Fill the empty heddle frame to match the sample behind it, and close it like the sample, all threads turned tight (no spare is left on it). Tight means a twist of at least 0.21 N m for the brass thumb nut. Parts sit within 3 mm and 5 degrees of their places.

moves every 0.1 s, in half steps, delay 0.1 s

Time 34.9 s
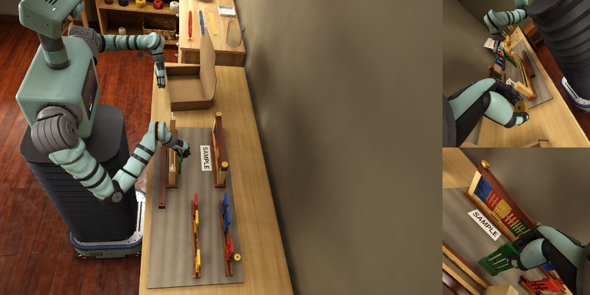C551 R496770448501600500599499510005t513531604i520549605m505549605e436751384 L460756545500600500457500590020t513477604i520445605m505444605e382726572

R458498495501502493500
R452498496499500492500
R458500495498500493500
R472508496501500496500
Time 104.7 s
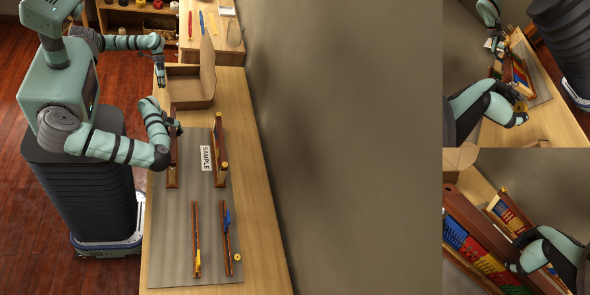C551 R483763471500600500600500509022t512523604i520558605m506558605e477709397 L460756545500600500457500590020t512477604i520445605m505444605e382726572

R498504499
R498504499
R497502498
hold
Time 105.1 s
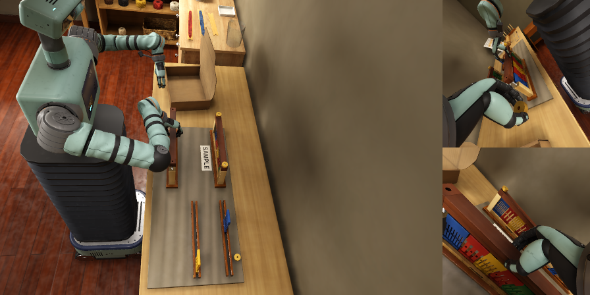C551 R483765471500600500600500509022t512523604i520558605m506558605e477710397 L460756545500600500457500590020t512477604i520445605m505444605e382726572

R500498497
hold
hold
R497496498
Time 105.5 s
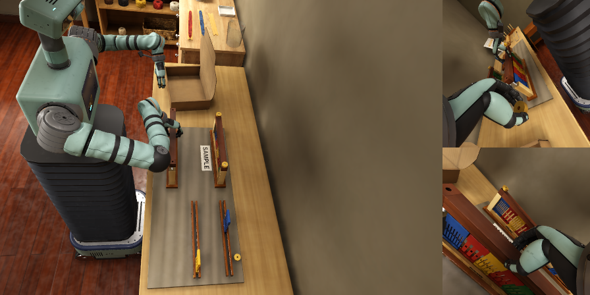C551 R483765471500600500600500509022t512523604i520558605m506558605e477710397 L460756545500600500457500590020t512477604i520445605m505444605e382726572

hold
R498498499
R498504499
R497512498
R498516496
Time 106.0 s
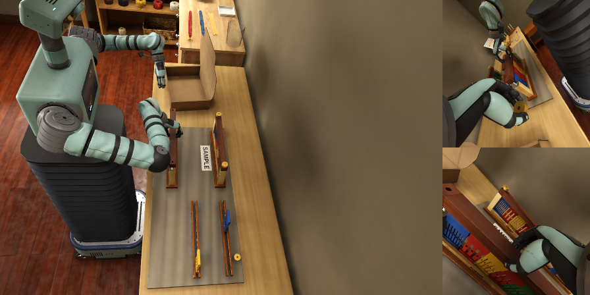C551 R483766472500600500600500509022t512523604i520558605m506558605e477710397 L460756545500600500457500590020t512477604i520445605m505444605e382726572

R498516496
R497516498
R500516497
R500514497
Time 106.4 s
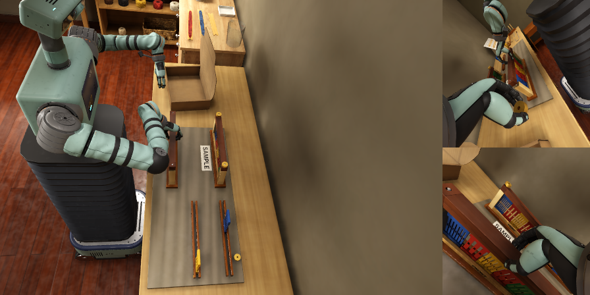C551 R483771471500600500600500509022t512523604i520558605m506558605e476713397 L460756545500600500457500590020t512477604i520445605m505444605e382726572

R497510498
R497506498
hold
hold
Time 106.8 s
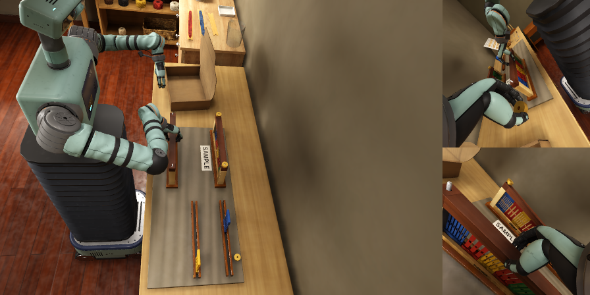C551 R483773471500600500600500509022t512523604i520558605m506558605e475714397 L460756545500600500457500590020t512477604i520445605m505444605e382726572

R500500497t502520493i500491497m499489496
Rt501507498i500497499m499496499
Rt500499500i500501500m500501500
R498498499t500499500i499501500m500501500
Rt500499500i499502500m501502500
Rt500498500i500502500m500502500
Rt500493500i500506500m500505500
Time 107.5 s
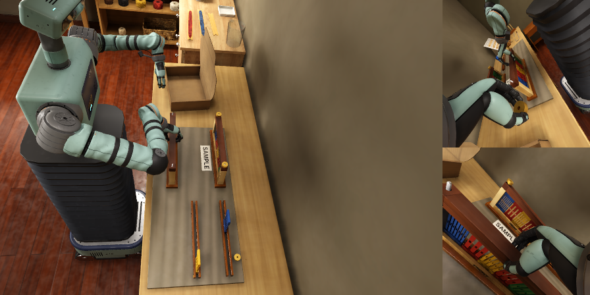C551 R483773471500600500600500509027t512520604i520560605m506560605e475714397 L460756545500600500457500590020t512477604i520445605m505444605e382726572

Rt500493500 Lm500509497
Rt500495500i500503500
hold
Rm499500500
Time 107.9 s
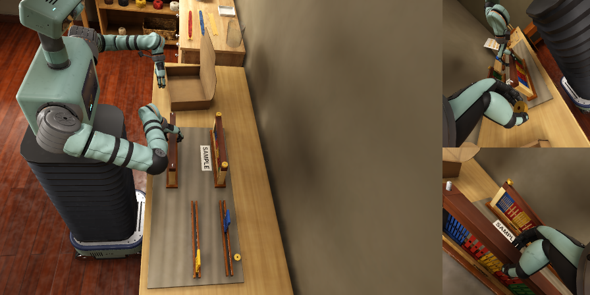C551 R483773471500600500600500509038t512514604i520565605m506565605e475714397 L460756545500600500457500590020t512477604i520445605m505444605e382726572

hold
R498494496
R499476492
R503460487500502500500e511476489
R510466467500510500500e510478477
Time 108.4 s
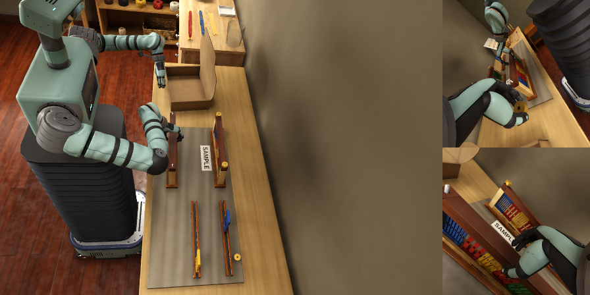C551 R483770470500600500600500509039t512514604i520565605m505565605e475713396 L460756545500600500457500590020t512477604i520446605m505444605e382726572

R517480442500518500500e505486458
R524488420500522500500e501490440
R531490408500526500500e498488430
R533492402500528500500e495486428
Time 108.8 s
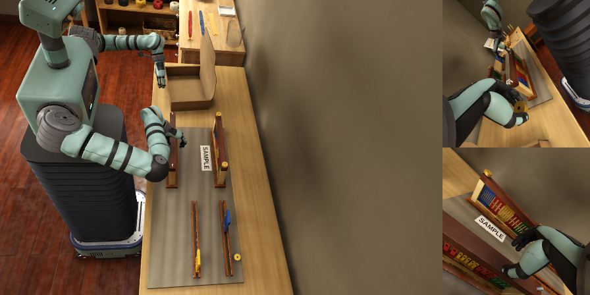C551 R488766460500600500600500497039t512514604i520565605m505565605e477710387 L460756545500600500457500590020t512477604i520446605m505444605e382726572

R532492400498528499500e491482427
R530492402498526499500e487480429
R533492402500526500500
R533492402500528500500
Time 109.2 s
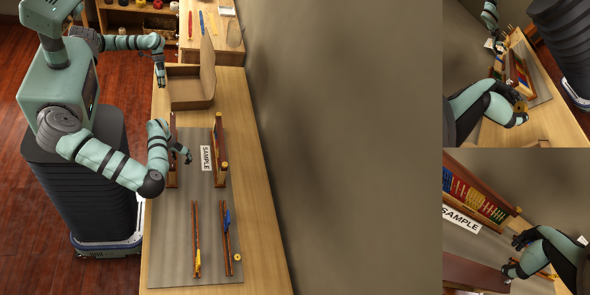C551 R497765435500600501596500474039t512514604i520565605m505565605e475706370 L460756545500600500457500590020t512477604i520446605m505444605e382726572

R532492400498528499500
R532492400497528500500
R533492402499528502500
R533492402500528500500
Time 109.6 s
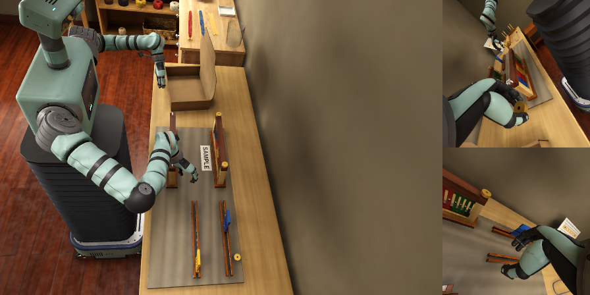C551 R505764413500600500588500453039t512514604i520565605m505565605e470701355 L460756545500600500457500590020t512477604i520446605m505444605e382726572

R533492402498526499500
R530492402498526499500e475472460
R532490403500528500500
R532490403500528500500
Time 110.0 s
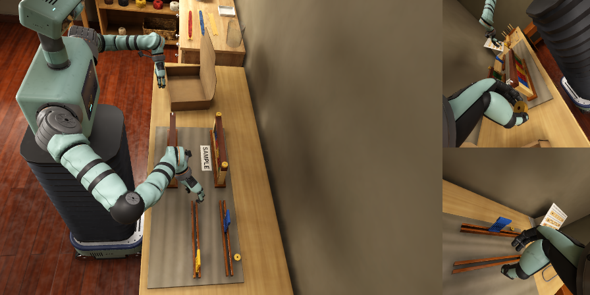C551 R512763394500600500579500438039t512514604i520565605m505565605e464695344 L460756545500600500457500590020t512477604i520446605m505444605e382726572

R531492405498526499500
R527492417498522499500
R523494432500520500500
R515496451500514500500
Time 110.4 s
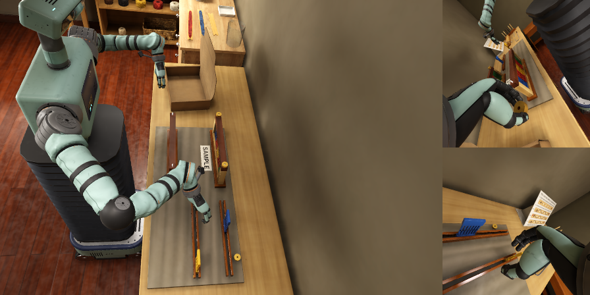C551 R521761372500600500563500423039t512514604i520565605m505565605e459691338 L460756545500600500457500590020t512477604i520446605m505444605e382726572

R507494468498508499500
R502494484
R501496496500502500500
hold
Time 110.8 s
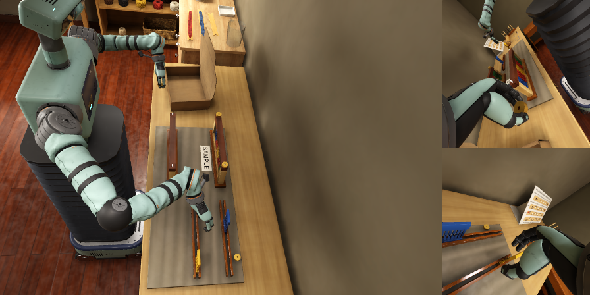C551 R523761366500600500559500419039t512514604i520565605m505565605e458690337 L460756545500600500457500590020t512477604i520446605m505444605e382726572

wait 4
R497498500
hold
hold
hold
R499496502
Re501500498 L498496499e501502506
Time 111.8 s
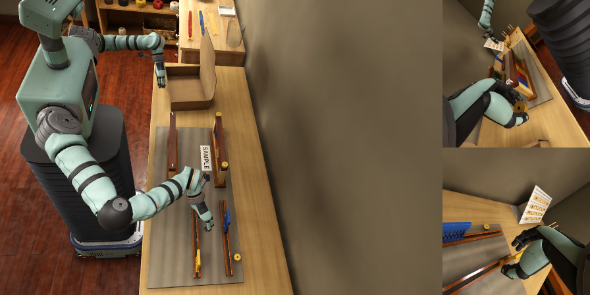C551 R523761367500600500558500419039t512514604i520565605m505565605e458691337 L460756545500600500457500590020t512477604i520446605m505444605e382726572

R498496499 Le501504508
Re499508494 Le503506510
Re499508494 L497494500e503506510
Re499510494 L497494500e504510511
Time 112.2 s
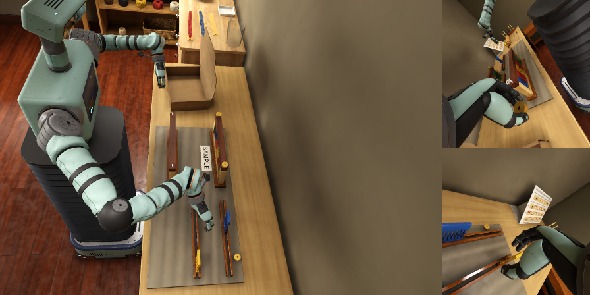C551 R523761367500600500558500419039t512514604i520565605m505565605e458691337 L460756545500600500457500590020t512477604i520446605m505444605e382727573

R497494500e498512493 Le505510514
R497494500e498516493 Le506512515
Re499516492 Le506512515
Re499518492 Le506512515
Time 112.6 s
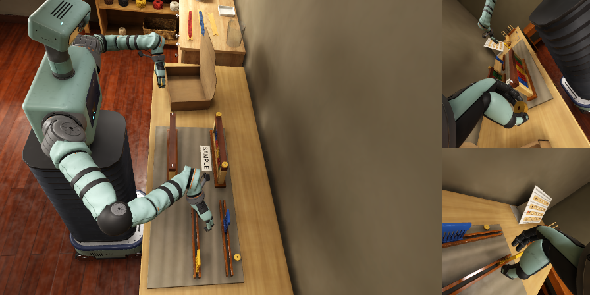C551 R523761367500600500558500419039t512514604i520565605m505565605e458694335 L460756545500600500457500590020t512477604i520446605m505444605e383729576

Re498516493 Le506510515
Re499516494 Le506510515
Re499518494 Le506510515
Re499520494 Le507512513
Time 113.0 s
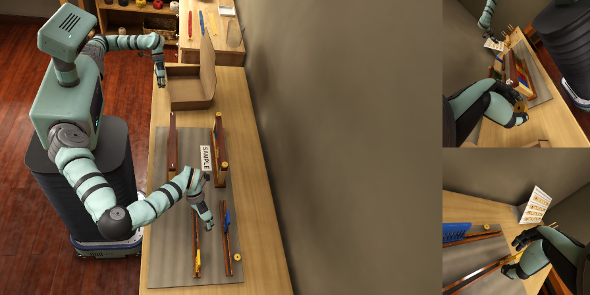C551 R523761367500600500558500419039t512514604i520565605m505565605e458698334 L460756545500600500457500590020t512477604i520446605m505444605e384732579

Re499518494 Le506512512
R498496499e499518494 Le507512511
Re499520494 Le507512511
Re501522496 Le508514509
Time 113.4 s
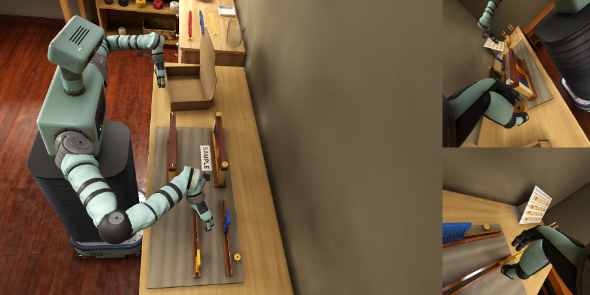C551 R523760367500600500558500419039t512514604i520565605m505565605e458702333 L460756545500600500457500590020t512477604i520446605m505444605e385734582

Re501522496 Le508514509
R498498499e501520496 L498498499e507514508
Re501518498 Lt502484496e506514505
Re501514498 Le505510504
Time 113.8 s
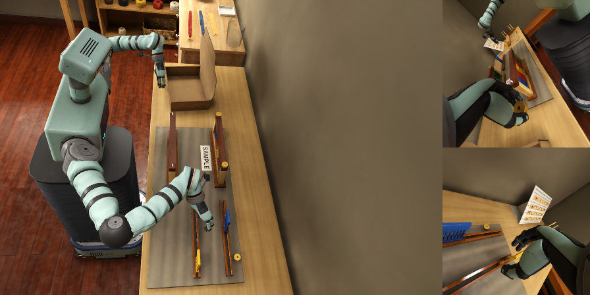C551 R523761367500600500558500419039t512514604i520565605m505565605e458707331 L460756545500600500457500590020t512477604i520446605m505444605e387737584

Re503512500 Le505508504
R497500500 L497500500
R498500499
hold
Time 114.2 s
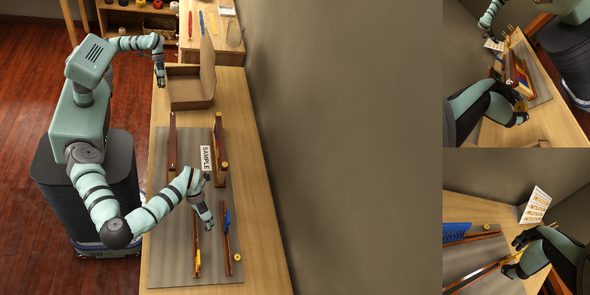C551 R523760367500600500558500419039t512514604i520565605m505565605e458709331 L460756545500600500457500590020t513477605i520445605m505445605e387739585

hold
hold
hold
R515514494500502500500
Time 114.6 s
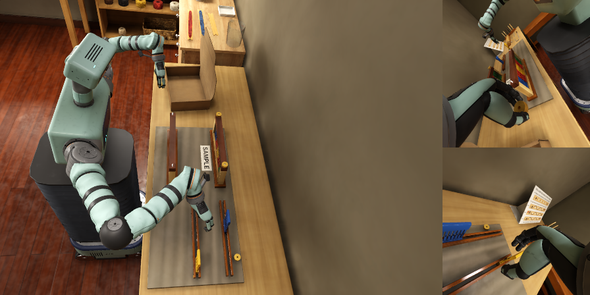C551 R523761367500600500558500419039t512514604i520565605m505565605e458709331 L460756545500600500457500590020t513477605i520445605m505445605e387739584

R532530485500504500500 Lt500485495
R549544480501506498500
R560554475500508497500
R564558473498508499500
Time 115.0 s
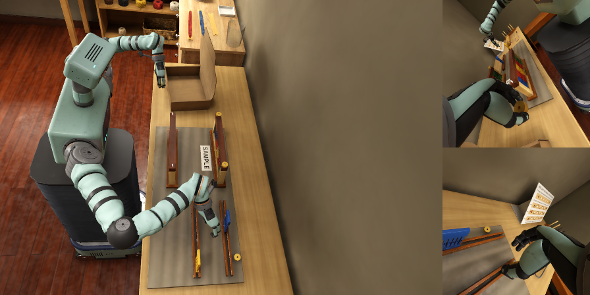C551 R532768363500600500555500417039t512514604i520565605m505565605e462714333 L460756545500600500457500590020t513477604i520445605m505445605e387739584

R563560471498508499500
R563560471500508497500
R565558472500508497500
R564558473500508497500
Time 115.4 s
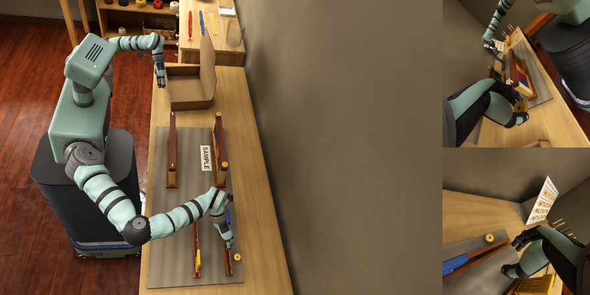C551 R547782358500600500550500413039t512514604i520565605m505565605e470723339 L460756545500600500457500590020t513477604i520445605m505445605e387739584

R561556474500506497500
R551546476498506499500
R542538482498506499500
R530526488500504497500
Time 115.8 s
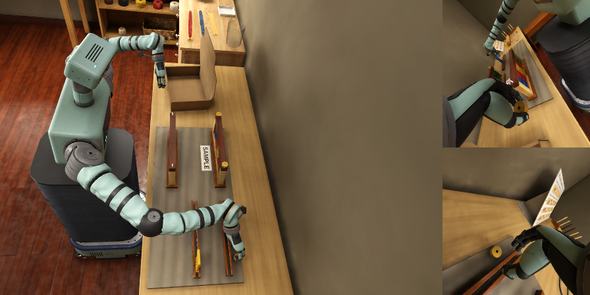C551 R560794352499600500545500411039t512514604i520565605m505565605e478733350 L460756545500600500457500590020t513477604i520445605m505445605e387739584

R518516493
R508506496
R502500497
hold
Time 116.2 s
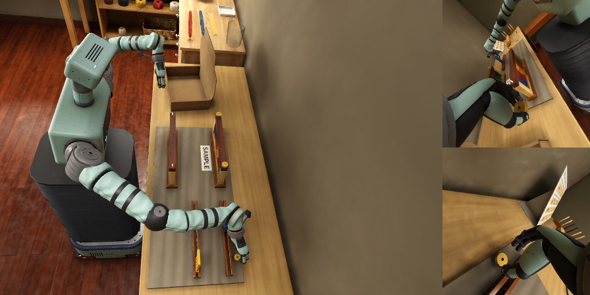C551 R564797351500600500544500410039t512514604i520565605m505565605e481736357 L460756545500600500457500590020t513477604i520445605m505445605e387739584

Lt499485495
hold
hold
R496514499
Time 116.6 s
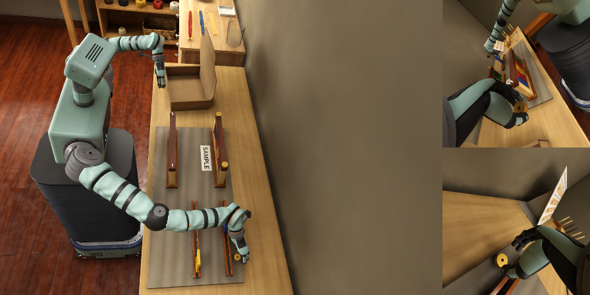C551 R564797351500600500544500410039t512514604i520565605m505565605e481736357 L460756545500600500457500590020t512477604i520445605m505444605e387739584

R496530499
R497536500
R497532500
R497526500
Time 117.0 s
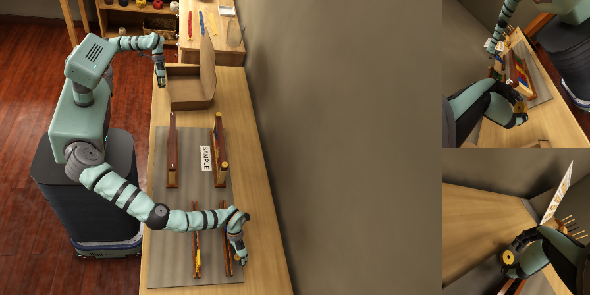C551 R564803351500600500544500410039t512514604i520565605m505565605e481739359 L460756545500600500457500590020t512477604i520446605m505444605e387739584

R497516500
R497508498
hold
R497498500
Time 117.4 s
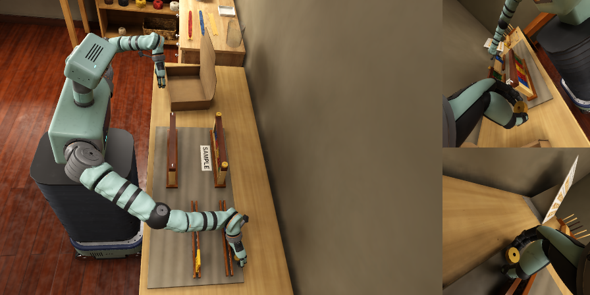C551 R563808351500600500544500410039t512514604i520565605m505565605e482742361 L460756545500600500457500590020t512477604i520446605m505444605e387739584

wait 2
Rt500503500i500498500m500497500
Rt500508500i500492500m500491500
Rt500512500i500489500m500488500
Ri500490500m500495500
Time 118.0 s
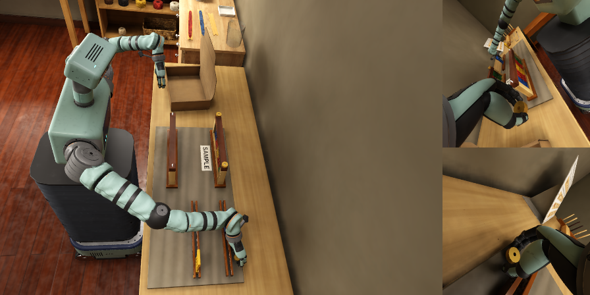C551 R563808351500600500544500410029t512518604i520560605m505559606e482742361 L460756545500600500457500590020t512477604i520446605m505444605e387739584

Rt500503500i500496500m500497499
Rt501505499m500496499 Lt501485496i499506499m500509496
Rt502517495i499494498m500490496
Rt503528489i498488496m500485494
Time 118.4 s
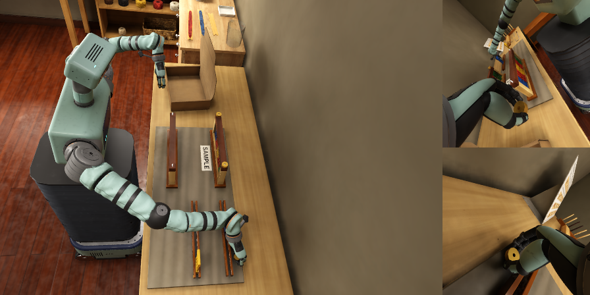C551 R563808351500600500544500410022t513522605i520555605m505556606e482742361 L460756545500600500457500590020t512477604i520445605m505445605e387739584

R497494500t503529488i498487495m499484493
R494474501i498486495m499483493
R489454507500498500500t502527489
R477448520500486500500t502526489i498488496m500484493
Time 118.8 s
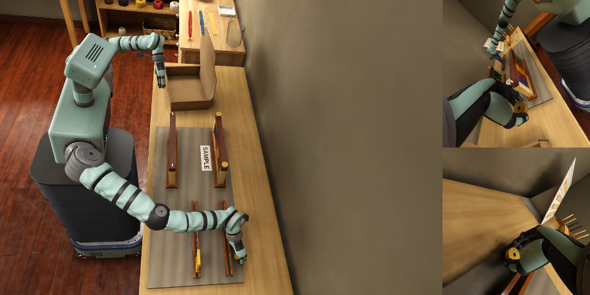C551 R563804352500600500544499410019t513524604i520554605m505555606e481741359 L460756545500600500457500590020t512478604i519446605m505445605e387739584

R463452532500474500500t502524491i498489497m499485494e471466440
R455454538500468500500t501522492i498490497m499486494
R451456543502466501500t501521493i498491497m499487495
R450456545502466501500t501519493m499488495
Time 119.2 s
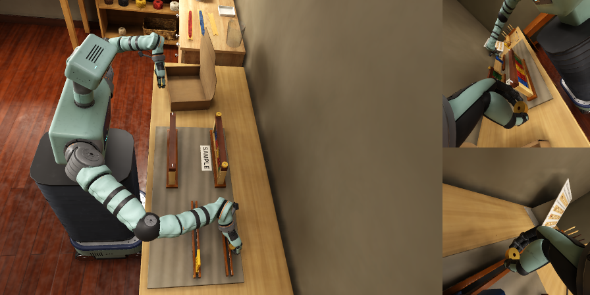C551 R555794359501600499561499421019t513523604i520554605m505555606e475733347 L460756545500600500457500590020t512478604i519446605m505445605e387739584

R449458546502466501500t501518494i499492497
R450460545502466501500i499492498m500489496
R450458545502464501500
R450458545500464503500t501520493m500488495
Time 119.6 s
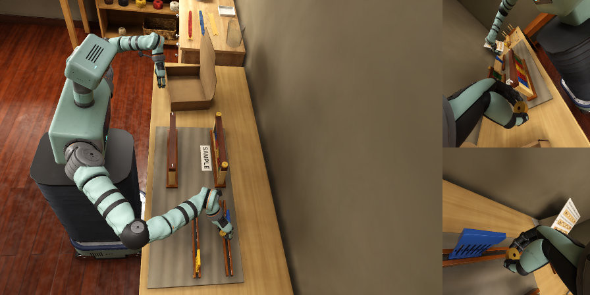C551 R544786369501600500580499439019t513523604i520554605m505555606e468727338 L460756545500600500457500590020t512478604i519446605m505445605e387739585

R450460545500466503500
R452458546502466501500
R452458546502466501500
R450458545502466501500
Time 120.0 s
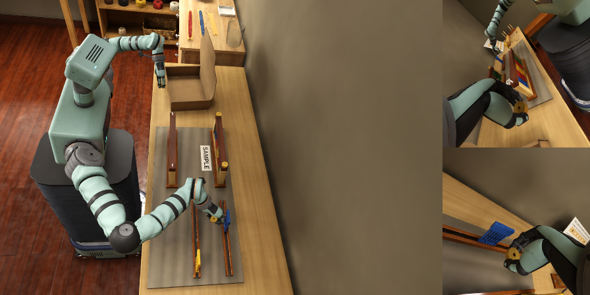C551 R533777379501600500593499462019t513523604i520555605m505556606e462721333 L460756545500600500457500590020t512478604i519446605m505445605e387739585

R451458543500466500500t500519494i499491497
R452458546500466500500 Lt502484496i499506498
R452458546502466501500
R454460543500466503500
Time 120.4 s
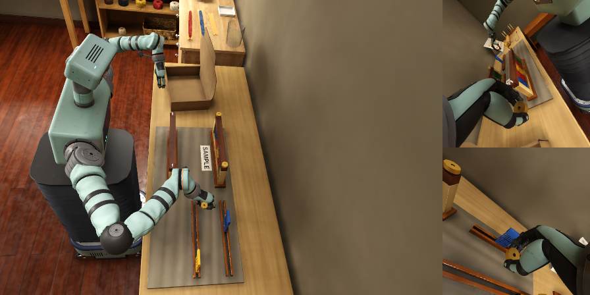C551 R522768389501600500599499487019t513523604i521554605m505555606e457716330 L460756545500600500457500590020t513478604i519446605m505445604e387739585

R458464538500470503500
R470472530502478501500
R479482517502486501500
R488488509502492501500
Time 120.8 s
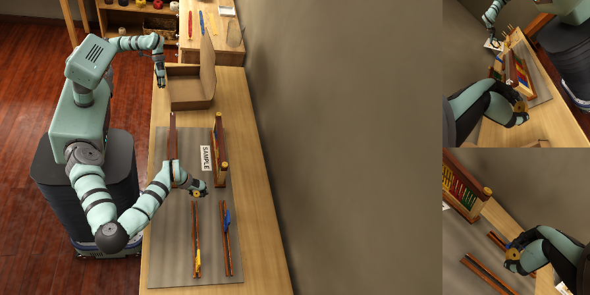C551 R514762396501600500600500507019t512523604i521554605m505555606e455712329 L460756545500600500457500590020t513478604i519446605m505445604e387739585

R495492504500496500500
hold
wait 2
R498498499
R498500499e502494501 L498498499
